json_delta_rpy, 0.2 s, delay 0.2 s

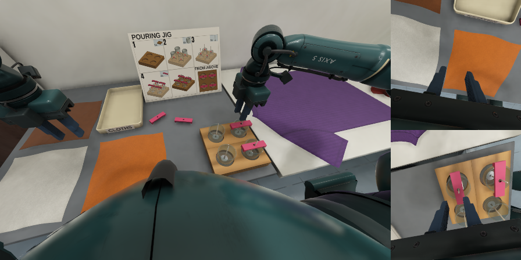R 391 -233 130, 0 1 -100, -100 -4 0, 30. L 381 280 162, 0 0 -100, 0 -100 0, 39. Base. Head -12 52. Camera 103 -15 446, 61 -12 -78, -20 -98 0

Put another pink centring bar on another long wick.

{"right": {"position": {"x": 21.1, "y": 33.3, "z": -0.7}, "rotation": {"roll": -0.2, "pitch": -0.3, "yaw": 0.0}, "grip": 0.31}}
